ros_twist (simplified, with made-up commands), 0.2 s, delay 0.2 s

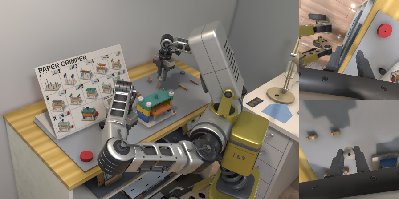R 451 -411 104, 1 0 -100, -96 29 -1, 23. L 359 184 169, 0 0 -100, 99 -14 0, 33. Base. Camera -96 1053 1016, 31 -77 -56, -89 -44 10

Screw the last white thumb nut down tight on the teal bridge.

right_twist: {linear: {x: -0.096, y: 0.179, z: 0.091}, angular: {x: 0.00, y: 0.00, z: 0.49}}
right_gripper: {position: 0.000}
left_twist: {linear: {x: 0.000, y: 0.000, z: 0.000}, angular: {x: 0.00, y: 0.00, z: 0.00}}
left_gripper: {position: 0.033}
cmd_vel: {linear: {x: 0.000, y: 0.000}, angular: {z: 0.00}}
